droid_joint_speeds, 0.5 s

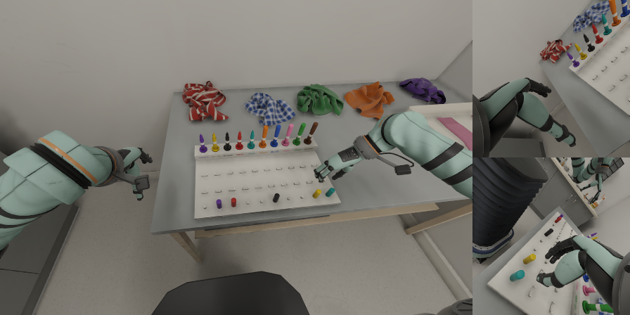R joints 19 75 -12 108 135 -90 -39, 396 -327 88, 1 0 -100, 4 100 0, 30, tips 13 18 105, 20 60 105, 6 60 105. L joints 48 49 -27 144 108 -153 133, 399 169 178, 0 0 -100, -100 0 0, 81, tips 13 10 103, 18 -89 104, 3 -90 105. Torso joints 223. Base. Camera 151 -12 539, 61 -9 -79, -13 -99 2

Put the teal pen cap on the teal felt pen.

[-0.26, 0.03, 0.14, 0.01, 0.00, 0.05, -0.18, 0.63, 0.000, 0.000, 0.000, 0.000, 0.000, 0.000, 0.000, 0.000, 0.000, 0.00, 0.00, 0.00, 0.00, 0.00, 0.00, 0.00, 0.00, 0.000, 0.000, 0.000, 0.000, 0.000, 0.000, 0.000, 0.000, 0.000, 0.000, 0.000, 0.000, 0.000]
